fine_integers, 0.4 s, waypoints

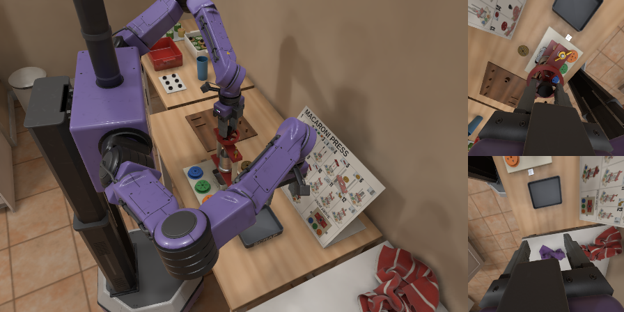R 439 -301 1108, -1 0 -100, 98 21 -1, 70. L 373 13 1066, 0 0 -100, -83 -56 0, 38. Base. Camera 159 -769 1825, 20 64 -74, 97 -24 5
43924,-30069,110768,-19760,-24345,38,6978,37348,1346,106593,-27751,14651,8,3834,0,0,0

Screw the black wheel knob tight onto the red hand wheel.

43914,-30028,110774,-19762,-24347,39,6978,37353,1476,106581,-26990,16016,0,3834,7,-1,-2
